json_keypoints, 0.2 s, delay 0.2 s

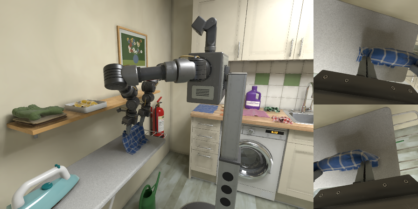R 500 89 1029, 27 7 -96, 4 -100 -7, 2. L 497 252 1030, 27 -6 -96, -1 -100 6, 2. Base. Camera -136 1072 1451, 44 -87 -23, -89 -45 -1
{"right": {"points": [467.5, 80.2, 1144.5, 499.8, 100.1, 1030.1, 500.6, 78.0, 1028.6]}, "left": {"points": [464.3, 259.7, 1144.9, 497.1, 241.4, 1030.4, 497.3, 263.3, 1029.1]}, "base": [0.0, 0.0, 0.000]}

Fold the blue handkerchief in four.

{"right": {"points": [493.8, 80.8, 1119.1, 535.8, 99.9, 1007.9, 536.7, 80.0, 1006.6]}, "left": {"points": [491.0, 260.3, 1119.4, 533.4, 242.8, 1008.0, 533.6, 262.8, 1006.8]}, "base": [-0.1, 0.0, 0.000]}
